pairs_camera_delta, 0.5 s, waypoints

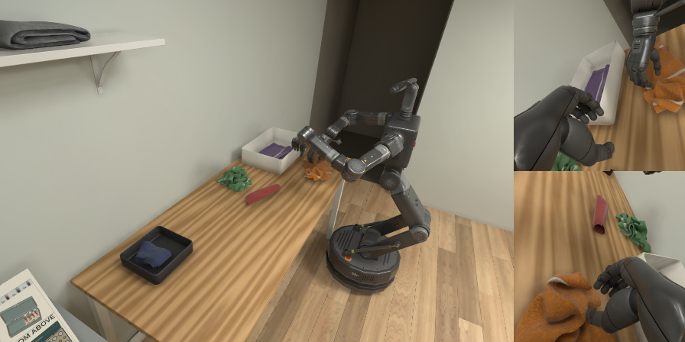R 393 -62 2003, -5 86 50, -90 18 -39, 33, tips 15 23 125, 21 71 125, 4 71 125, -12 71 122, -28 73 109. L 259 -111 1784, -5 76 64, 3 64 -76, 45, tips 15 -17 124, 21 -76 125, 4 -77 125, -12 -77 122, -28 -79 109. Base. Camera 1052, 5 -86 -50

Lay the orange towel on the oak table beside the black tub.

R: position x=+29 y=-73 z=+3 rotation rx=-0.9 ry=+14.5 rz=+8.6 grip=+7 thumb thumb_x=+0 thumb_y=-4 thumb_z=+0 index index_x=+0 index_y=+3 index_z=+0 middle middle_x=+0 middle_y=+3 middle_z=+0 ring ring_x=+0 ring_y=+3 ring_z=+0 little little_x=+0 little_y=+3 little_z=+0 | L: position x=+0 y=-9 z=+19 rotation rx=-2.2 ry=+1.9 rz=+1.0 grip=+1 thumb thumb_x=+0 thumb_y=+1 thumb_z=+0 index index_x=+0 index_y=+0 index_z=+0 middle middle_x=+0 middle_y=+0 middle_z=+0 ring ring_x=+0 ring_y=-1 ring_z=+0 little little_x=+0 little_y=-1 little_z=+0 | base forward=+1 left=+0 turn_left=+0.0
